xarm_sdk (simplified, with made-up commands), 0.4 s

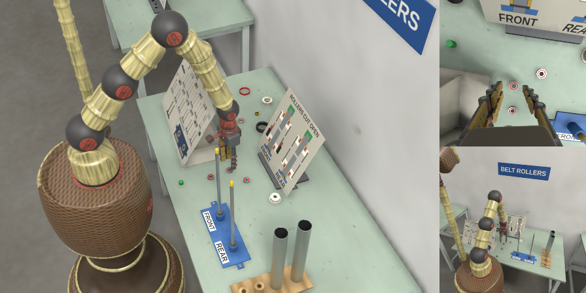R 471 238 58, 0 0 -100, 63 -78 0, 48. Base. Camera 691 -1049 1539, -13 67 -73, 99 16 -3
arm.set_servo_cartesian([470.8, 238.0, 57.8, -180.0, -0.1, 38.8])
arm.set_gripper_position(311)
base.move(0.0, 0.0, 0.0)

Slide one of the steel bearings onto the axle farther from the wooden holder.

arm.set_servo_cartesian([472.4, 236.6, 35.2, -179.9, -0.2, 38.8])
